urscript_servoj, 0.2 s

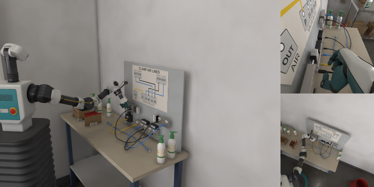R joints 54 35 48 -18 -104 133, 470 -671 212, 34 -37 -86, -89 -42 -17, 14, tips 17 27 106, 17 67 108, 6 43 74, -10 40 66, -21 39 59. Torso joints 401. Base. Camera -1330 -900 809, 96 7 -26, 7 -100 0
servoj([0.9361, 0.6072, 0.8411, -0.3156, -1.8076, 2.3272])
rq_move(219)
set_thumb([0.017, 0.027, 0.106])
set_index([0.017, 0.067, 0.108])
set_middle([0.006, 0.043, 0.074])
set_ring([-0.010, 0.040, 0.066])
set_little([-0.021, 0.039, 0.059])
set_torso([0.401])
set_base([0.000, 0.000, 0.0000])

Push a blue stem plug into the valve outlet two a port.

servoj([0.9086, 0.6115, 0.9123, -0.3000, -1.8346, 2.3066])
set_index([0.017, 0.068, 0.108])
set_middle([0.006, 0.044, 0.075])
set_little([-0.021, 0.040, 0.059])
set_base([0.000, 0.000, 0.0001])
